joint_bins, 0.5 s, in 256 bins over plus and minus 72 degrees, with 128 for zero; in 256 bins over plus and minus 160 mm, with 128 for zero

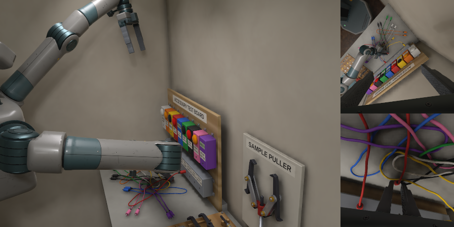R joints 77 26 -104 108 -150 80 -80, 695 -100 886, 67 -7 -74, 9 100 -1, 20. L joints 137 -16 135 27 57 111 126, 698 88 1486, 13 -19 -97, 82 57 0, 128. Torso joints 753. Base. Camera -49 -1100 1572, 59 76 -28, 78 -62 -6

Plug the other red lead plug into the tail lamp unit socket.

128 128 128 128 127 128 129 0 128 128 128 128 128 128 128 255 128 128 128 128
